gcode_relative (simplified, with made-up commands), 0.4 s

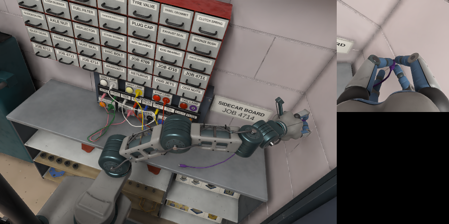R 547 -629 1112, 73 -66 -18, -67 -74 0, 6, tips 0 -12 156, 20 0 158, 0 13 157, -47 0 165. Base. Camera -172 -232 1644, 70 12 -70, 31 -94 14

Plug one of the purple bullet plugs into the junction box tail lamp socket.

G91 G1 X18.7 Y1.0 Z20.1 A-0.7 B-0.9 C0.0 S0.0
